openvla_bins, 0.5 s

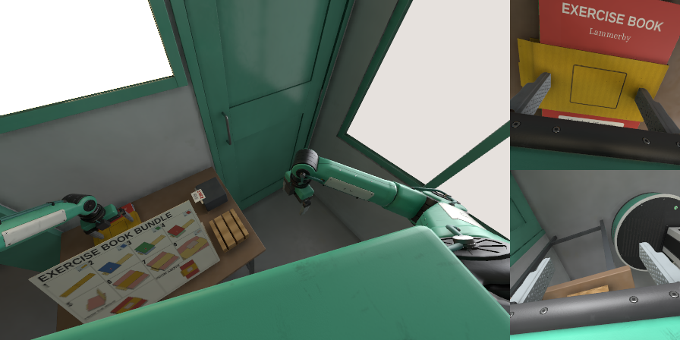R 151 115 693, 0 64 77, 41 70 -58, 110. L -605 250 770, 1 63 78, 77 -49 39, 110. Base. Head -15 50. Camera 787, 0 -64 -77

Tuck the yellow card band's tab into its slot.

128 128 128 128 128 128 255 129 126 127 127 127 129 255 128 128 128 128 128
